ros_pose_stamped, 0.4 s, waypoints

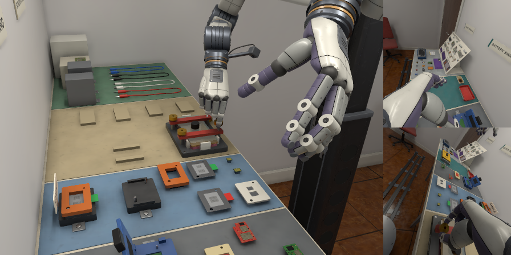R 296 -4 71, 1 1 -100, 42 91 1, 11, tips 16 28 124, 15 62 125, 6 45 63, -10 42 56, -22 41 51. L 447 428 306, 70 -12 -70, -3 -99 13, 96, tips 15 12 123, 21 -106 124, 4 -106 125, -13 -107 122, -28 -104 102. Base. Camera 674 750 480, -33 -83 -46, -93 36 3
right_pose: {position: {x: 0.2961, y: -0.0037, z: 0.0708}, orientation: {x: 0.214, y: 0.977, z: 0.004, w: 0.002}}
right_gripper: {position: 0.0105}
right_thumb: {thumb_x: 0.0157, thumb_y: 0.0280, thumb_z: 0.1243}
right_index: {index_x: 0.0153, index_y: 0.0621, index_z: 0.1253}
right_middle: {middle_x: 0.0064, middle_y: 0.0450, middle_z: 0.0630}
right_ring: {ring_x: -0.0105, ring_y: 0.0420, ring_z: 0.0565}
right_little: {little_x: -0.0218, little_y: 0.0414, little_z: 0.0514}
left_pose: {position: {x: 0.4474, y: 0.4278, z: 0.3058}, orientation: {x: 0.922, y: 0.011, z: 0.380, w: 0.067}}
left_gripper: {position: 0.0960}
left_thumb: {thumb_x: 0.0150, thumb_y: 0.0120, thumb_z: 0.1231}
left_index: {index_x: 0.0211, index_y: -0.1056, index_z: 0.1242}
left_middle: {middle_x: 0.0040, middle_y: -0.1062, middle_z: 0.1253}
left_ring: {ring_x: -0.0126, ring_y: -0.1069, ring_z: 0.1215}
left_little: {little_x: -0.0282, little_y: -0.1044, little_z: 0.1022}
base: {forward: 0.0000, left: 0.0000, turn_left: 0.000}

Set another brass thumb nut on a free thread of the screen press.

right_pose: {position: {x: 0.2967, y: 0.0002, z: 0.0674}, orientation: {x: 0.214, y: 0.977, z: 0.006, w: 0.003}}
right_gripper: {position: 0.0000}
right_thumb: {thumb_x: 0.0168, thumb_y: 0.0414, thumb_z: 0.1204}
right_index: {index_x: 0.0172, index_y: 0.0508, index_z: 0.1218}
right_middle: {middle_x: 0.0063, middle_y: 0.0450, middle_z: 0.0630}
right_ring: {ring_x: -0.0107, ring_y: 0.0422, ring_z: 0.0562}
right_little: {little_x: -0.0214, little_y: 0.0414, little_z: 0.0513}
left_pose: {position: {x: 0.4471, y: 0.4283, z: 0.3058}, orientation: {x: 0.922, y: 0.011, z: 0.380, w: 0.069}}
base: {forward: 0.0000, left: -0.0001, turn_left: 0.000}
